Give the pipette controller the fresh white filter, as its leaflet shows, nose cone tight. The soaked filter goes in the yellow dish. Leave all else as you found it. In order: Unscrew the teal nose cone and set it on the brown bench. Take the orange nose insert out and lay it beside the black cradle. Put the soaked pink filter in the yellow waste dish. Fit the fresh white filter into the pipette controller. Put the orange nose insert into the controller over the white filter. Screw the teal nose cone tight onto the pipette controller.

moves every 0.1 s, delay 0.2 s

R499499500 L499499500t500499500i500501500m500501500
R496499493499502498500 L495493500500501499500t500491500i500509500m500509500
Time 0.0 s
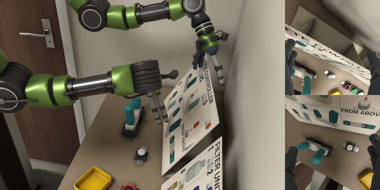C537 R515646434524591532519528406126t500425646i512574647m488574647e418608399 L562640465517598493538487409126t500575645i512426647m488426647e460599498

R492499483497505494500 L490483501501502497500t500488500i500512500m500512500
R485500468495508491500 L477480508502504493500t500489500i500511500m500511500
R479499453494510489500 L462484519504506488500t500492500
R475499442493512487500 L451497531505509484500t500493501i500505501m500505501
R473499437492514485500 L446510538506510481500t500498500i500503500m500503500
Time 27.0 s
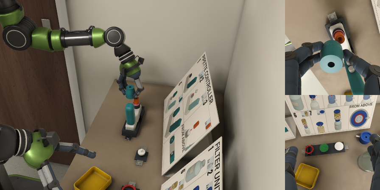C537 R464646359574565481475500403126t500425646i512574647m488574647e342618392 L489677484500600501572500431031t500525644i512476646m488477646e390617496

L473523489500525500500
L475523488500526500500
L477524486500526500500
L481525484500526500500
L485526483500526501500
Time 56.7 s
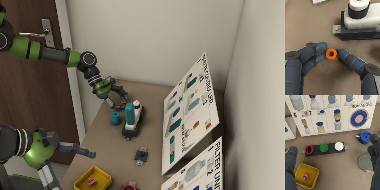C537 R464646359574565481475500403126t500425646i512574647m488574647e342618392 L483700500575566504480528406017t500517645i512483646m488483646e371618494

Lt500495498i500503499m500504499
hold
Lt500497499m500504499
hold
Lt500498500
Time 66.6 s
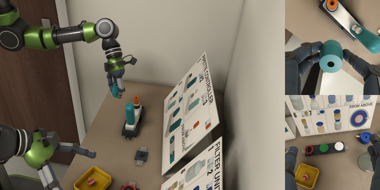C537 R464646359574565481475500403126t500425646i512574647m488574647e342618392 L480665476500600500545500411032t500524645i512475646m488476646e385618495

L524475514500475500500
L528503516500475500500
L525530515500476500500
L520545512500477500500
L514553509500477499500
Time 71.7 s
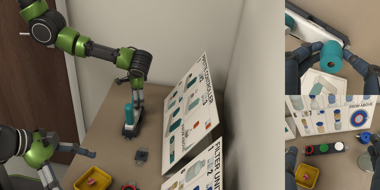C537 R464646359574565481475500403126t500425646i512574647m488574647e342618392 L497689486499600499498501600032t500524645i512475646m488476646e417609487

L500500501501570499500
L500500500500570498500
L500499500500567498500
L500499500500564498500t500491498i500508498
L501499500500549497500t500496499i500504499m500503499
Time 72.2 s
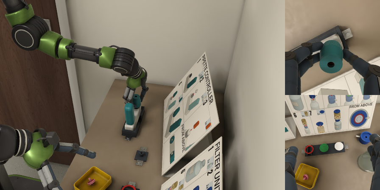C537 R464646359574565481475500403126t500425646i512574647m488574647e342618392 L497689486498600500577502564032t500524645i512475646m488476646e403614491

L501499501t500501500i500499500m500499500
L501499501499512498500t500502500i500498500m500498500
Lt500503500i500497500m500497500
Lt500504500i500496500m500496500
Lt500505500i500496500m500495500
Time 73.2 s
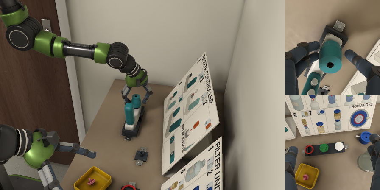C537 R464646359574565481475500403126t500425646i512574647m488574647e342618392 L498689487500600500599500517045t500532645i512469646m488469646e396616494

L500499500500437500500
L500498500501431499500
L501498500501428499500
L500498501501427499500
L499498501501427500500
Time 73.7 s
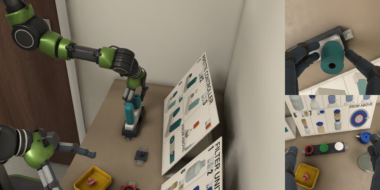C537 R464646359574565481475500403126t500425646i512574647m488574647e342618392 L497689486499600499559501581046t500532645i512469646m488469646e403614490

L499498501501428500500
L499498501500428501500
L498498500500428501500
L498498500500427501500
L498498501500427501500
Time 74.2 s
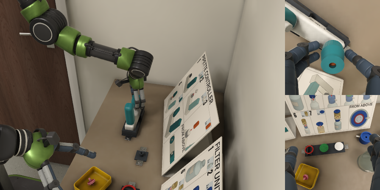C537 R464646359574565481475500403126t500425646i512574647m488574647e342618392 L497689486501600499451501587046t500532645i512469646m488469646e425604487

L498498501500427501500
L498498501500428501500
L498498501500428501500
L498499500499428501500
L498499500499428500500
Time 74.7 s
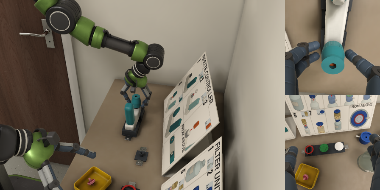C537 R464646359574565481475500403126t500425646i512574647m488574647e342618392 L497689486501600500401501512046t500532645i512469646m488469646e435597490

L498499500499428500500
L499498500499427500500
L499498499499427500500
L499499499499427500500
L498499499499428500500
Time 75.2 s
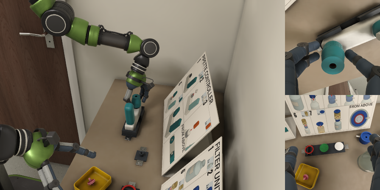C537 R464646359574565481475500403126t500425646i512574647m488574647e342618392 L497689486501600501439501421046t500532645i512469646m488469646e428603497

L498499499498428500500
L498499500499428499500
L499499500499427499500
L499499500499429499500
L500499499499433498500
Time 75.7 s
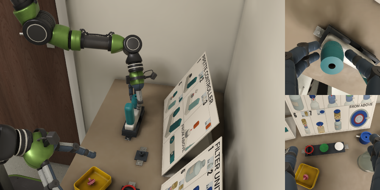C537 R464646359574565481475500403126t500425646i512574647m488574647e342618392 L497689486499600501537501407046t500532645i512469646m488469646e409612498

L500499499500440498500
L500498499500458498500
hold
L500499499
Lt500497500i500504500m500504500
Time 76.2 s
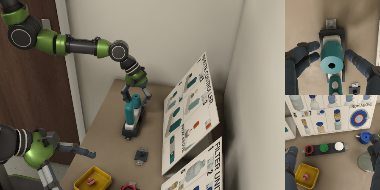C537 R464646359574565481475500403126t500425646i512574647m488574647e342618392 L497689486500600500594500467046t500532645i512469646m488469646e396616495

Lt500496500
Lt500496500i500505500m500504500
Lt500496500i500504500m500504500
Lt500498500i500502500m500502500
Lt500491498i500507499m500507499
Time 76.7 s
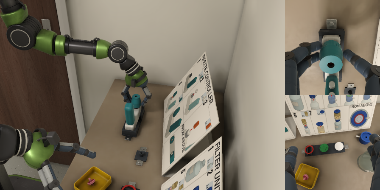C537 R464646359574565481475500403126t500425646i512574647m488574647e342618392 L498689486500600500595500468037t500527645i512473646m488473646e396616495

Lt500484495i500512497m500512497
Lt500482494i500514496m500514496
Li500514496m500514496
Lt500486496i500513497m500513497
Lt500488496i500512497m500511497
Lt500489497i500510497
Lt500490498m500509498
Li500509498
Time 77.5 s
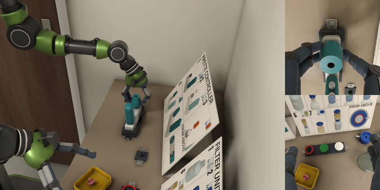C537 R464646359574565481475500403126t500425646i512574647m488574647e342618392 L498689486500600500595500468032t500524644i512476646m488475646e396616495

Lt500490497i500508498m500508498
L499499500500510500500t500491497i500507498m500507498
L498499500500528500500t500492498
L498499500500546500500i500506498m500506498
L499499500500560500500
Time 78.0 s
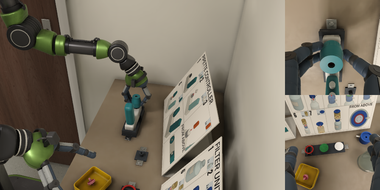C537 R464646359574565481475500403126t500425646i512574647m488574647e342618392 L497689486500600500593500463032t500525645i512475646m488475646e397616495

L499499499500567500500m500506499
L499499499499571500500
L499499499499573500500
L499499500499573500500
L499499500499573501500
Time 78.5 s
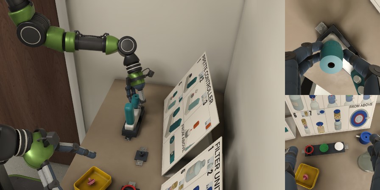C537 R464646359574565481475500403126t500425646i512574647m488574647e342618392 L497689486500600501532501405032t500525645i512475646m488475646e409612498

L499499500500573501500
L498499500500573501500
L498499501500573501500
L498499501500573501500
L498499501501573501500
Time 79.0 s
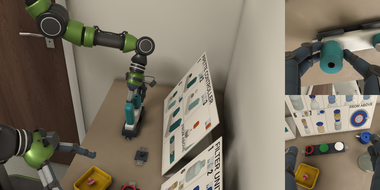C537 R464646359574565481475500403126t500425646i512574647m488574647e342618392 L497689486502600500443501418032t500525645i512475646m488475646e425605497

L497499501502573501500
L498499501502573501500
L498499501502573501500
L498499501501573501500
L498499501501572501500
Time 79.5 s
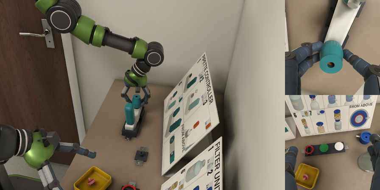C537 R464646359574565481475500403126t500425646i512574647m488574647e342618392 L497689486501600499402501518032t500525645i512475646m488475646e435598490

L498499501501572500500
L499499501501572500500
L499499501501573500500
L499499500501573500500
L499499500501573499500
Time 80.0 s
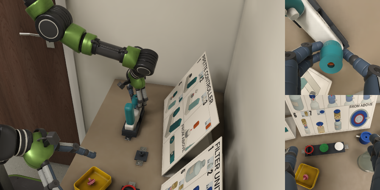C537 R464646359574565481475500403126t500425646i512574647m488574647e342618392 L497689486500600499465501593032t500525645i512475646m488475647e421606487

L499499500501573499500
L500499500500573499500t500493498i500506499
L500499500500572499500
L500499500500568498500
L500499500499564498500
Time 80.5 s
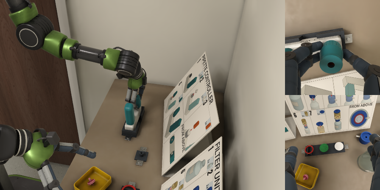C537 R464646359574565481475500403126t500425646i512574647m488574647e342618392 L497689486499600500554501584032t500525645i512475646m488475647e406613489

L501499500499548498500t500497499i500503499m500503499
L501499500499528498500t500501500i500499500m500499500
Lt500502500i500498500m500498500
Lt500503500i500497500m500497500
Lt500504500i500496500m500496500
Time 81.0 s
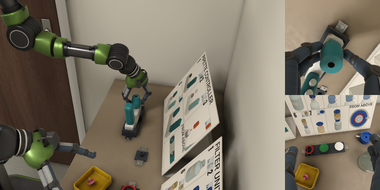C537 R464646359574565481475500403126t500425646i512574647m488574647e342618392 L497689486499600501598501519034t500526645i512475646m488475647e397616493

Lt500504500i500496500m500495500
L499499500t500503500
Lt500502500m500498500
L498499500500487500500i500499500
L498499500500468500500
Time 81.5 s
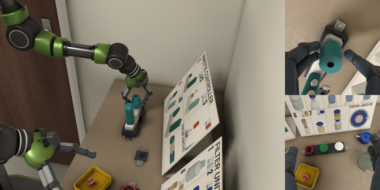C537 R464646359574565481475500403126t500425646i512574647m488574647e342618392 L498689486500600500599500517045t500531645i512469647m488469647e396616494

L499499500500452500500
L500499501500443499500
L500499501501441499500
L500498501501440499500
L500498500501440500500
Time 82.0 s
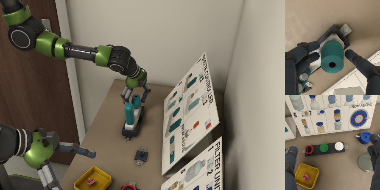C537 R464646359574565481475500403126t500425646i512574647m488574647e342618392 L497689486499600499582501557046t500532645i512469647m488469647e400615492

L500499500500439500500
L499499500500440500500
L499499501501440500500
L498498501501454500500
L499498501501472501500
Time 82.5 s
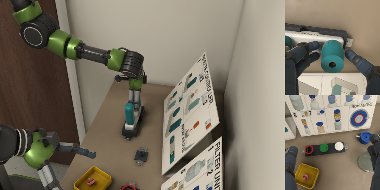C537 R464646359574565481475500403126t500425646i512574647m488574647e342618392 L497689486501600499502501600046t500532645i512469647m488469647e417608487

hold
Lt500499501i500501500m500502500
Lt500491501i500510500m500510500
Lt500497500i500503500m500503500
L499499500t500499500m500501500
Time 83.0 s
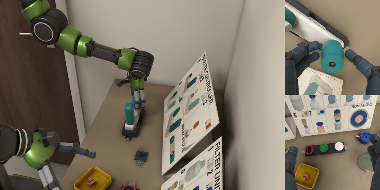C537 R464646359574565481475500403126t500425646i512574647m488574647e342618392 L497689486500600500469500595044t500531645i512469647m488470647e422605486

Lt500499500i500505500m500505500
Lt500499500i500505500m500505500
Li500505500m500505500
Lt500492498i500504499m500504499
Lt500483494i500511496m500511496
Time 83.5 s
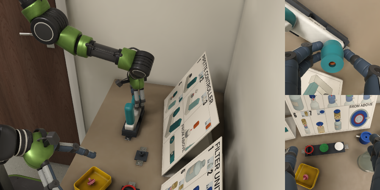C537 R464646359574565481475500403126t500425646i512574647m488574647e342618392 L497689486500600500469500595034t500527646i512476647m488477647e422605486

Lt500475490i500518494m500517494
L499499501500501499500t500476490i500519493m500518493
L499499500500516499500t500476491m500519493
L499499500500538500500t500477491i500520493
L499499500500558500500
L500499501500567500500
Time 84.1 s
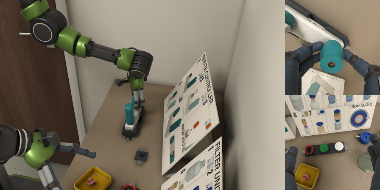C537 R464646359574565481475500403126t500425646i512574647m488574647e342618392 L497689486500600500484500599030t500524644i512476646m488477646e419607487

L500499501501566499500
L500498501501559499500
L500498501501548499500
L500499501501537499500
L500499501500530499500
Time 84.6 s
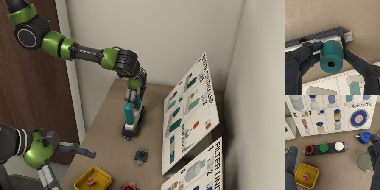C537 R464646359574565481475500403126t500425646i512574647m488574647e342618392 L498689486499600500565501576030t500524644i512476646m488477646e404614490

L500499501500526499500
L500498501500519499500
hold
L499499502
Lt500479492i500523492m500517494
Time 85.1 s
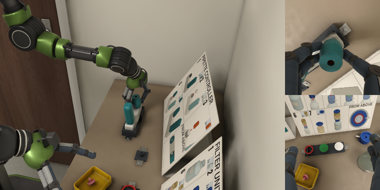C537 R464646359574565481475500403126t500425646i512574647m488574647e342618392 L498689486500600500586500551030t500523644i512475647m488478646e399615492

L499499502500502500500
hold
hold
L499499501500500500500
hold
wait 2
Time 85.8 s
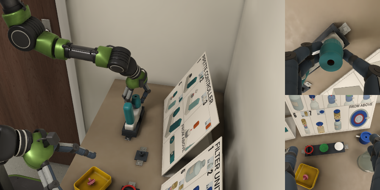C537 R464646359574565481475500403126t500425646i512574647m488574647e342618392 L498689486500600500586500551030t500523644i512475647m488478646e399615492

Lt500484495i500518494m500513496
Lt500494499i500506499m500504499
Lt500501500i500499500m500499500
Lt500502500i500498500m500498500
Lt500503500i500498500m500497500
Lt500504500i500497500m500496500
Lt500505501i500496500m500493500
Lt500504501i500498500m500493500
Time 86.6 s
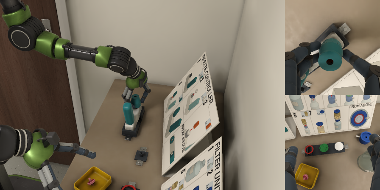C537 R464646359574565481475500403126t500425646i512574647m488574647e342618392 L498689486500600501586499550036t500527644i512471647m488475646e399615492

Lt500503501m500496500
Lt500502500
L499498500t500505500i500497499m500497500
L499489501500501500500t500513500i500488499m500489500
L499478502t500514500i500486500m500487500
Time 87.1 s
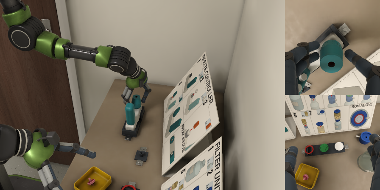C537 R464646359574565481475500403126t500425646i512574647m488574647e342618392 L498689486500600500586500550047t500533645i512468647m488468647e399615492

L497462502499501497500
L493450502499501494500i500495500
L481446502499500488500
L469447502499500482500
L459452503498500478500m500499500
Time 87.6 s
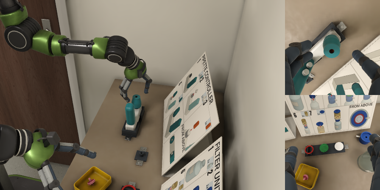C537 R465646359574565481475500403126t500425646i512574647m488574647e342618392 L496674487506600499587495549074t500546645i512455647m488455647e392617493

L456457503498500476500
L462465503498500477500
L471473503498500479500
L483484501499500485500
L492492500
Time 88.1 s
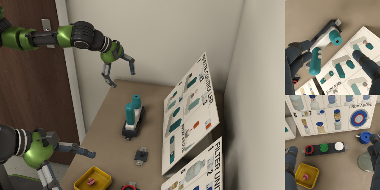C537 R464646359574565481475500403126t500425646i512574647m488574647e342618392 L483658488534594498582471550074t500546645i512455647m488455647e367618498

hold
hold
hold
hold
hold
